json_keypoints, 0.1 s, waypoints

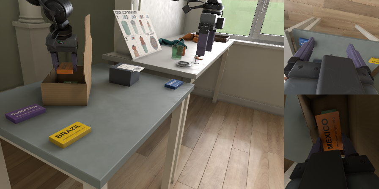R -153 -17 122, -15 19 -97, 78 63 0, 54. L 279 241 222, 0 0 -100, 0 -100 0, 94. Base. Camera 453 -542 357, -43 81 -39, 87 50 8
{"right": {"points": [-135.4, -39.9, 237.9, -182.4, -40.0, 121.4, -124.5, 6.6, 121.7]}, "left": {"points": [279.0, 240.5, 341.7, 279.0, 183.6, 221.6, 279.0, 297.6, 221.7]}, "base": [0.0, 0.0, 0.000]}

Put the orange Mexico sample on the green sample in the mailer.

{"right": {"points": [-146.8, -26.1, 237.9, -190.2, -22.8, 121.5, -139.4, 17.3, 121.7]}, "left": {"points": [279.4, 239.5, 342.4, 279.4, 182.4, 222.4, 279.4, 296.4, 222.4]}, "base": [0.1, -0.1, 0.001]}
